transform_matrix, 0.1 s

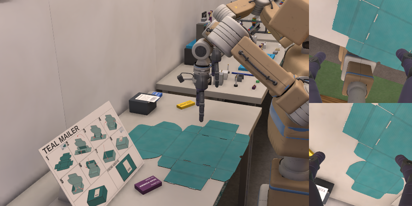R 377 -305 1061, -1 -3 -100, -29 96 -3, 117, tips 0 -67 146, 0 67 147. L 372 71 1069, 3 1 -100, 29 -96 0, 117, tips 0 67 146, 0 -67 147. Base. Camera 123 1331 1662, 29 -87 -40, -95 -31 -3
right matrix: -0.958 -0.286 -0.005 0.377 -0.286 0.958 -0.035 -0.305 0.015 -0.032 -0.999 1.061; gripper: 0.117; thumb: 0.000 -0.067 0.146; index: 0.000 0.067 0.147
left matrix: 0.958 0.286 0.027 0.372 0.286 -0.958 0.005 0.071 0.027 0.003 -1.000 1.069; gripper: 0.117; thumb: 0.000 0.067 0.146; index: 0.000 -0.067 0.147
base: 0.000 0.000 0.000

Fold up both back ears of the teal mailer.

right matrix: -0.898 -0.441 0.007 0.392 -0.441 0.896 -0.049 -0.292 0.015 -0.047 -0.999 1.045; gripper: 0.112; thumb: 0.000 -0.064 0.146; index: 0.000 0.063 0.147
left matrix: 0.897 0.440 0.045 0.387 0.440 -0.898 0.009 0.088 0.044 0.011 -0.999 1.052; gripper: 0.112; thumb: 0.000 0.064 0.146; index: 0.000 -0.063 0.147
